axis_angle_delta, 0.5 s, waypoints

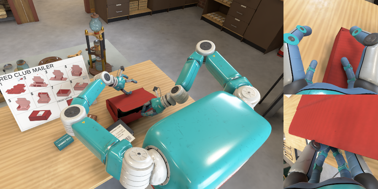R 331 39 130, 40 59 -70, -66 -34 -67, 0, tips 0 -5 124, 9 0 124, 0 6 124, -8 0 124. L 561 -9 114, 6 -79 -61, -49 -56 67, 94, tips 0 53 123, 53 0 123, 0 -54 123, -42 0 123. Base. Camera -119 420 861, 55 -43 -71, -55 -83 8

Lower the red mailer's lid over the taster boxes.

right position: 4.0 -0.9 -2.7; rotation: -0.26 -0.53 0.81 13.6; thumb: 0.0 0.4 -0.3; index: -0.6 0.0 -0.4; middle: 0.0 -0.7 -0.4; ring: 0.6 0.0 -0.4
left position: -0.2 0.4 -0.9; rotation: 0.38 -0.69 -0.61 1.9; gripper: 9.4; index: 0.0 0.0 0.0; middle: 0.0 0.1 0.0; ring: -3.2 0.0 -0.5
base: -0.1 0.0 0.0
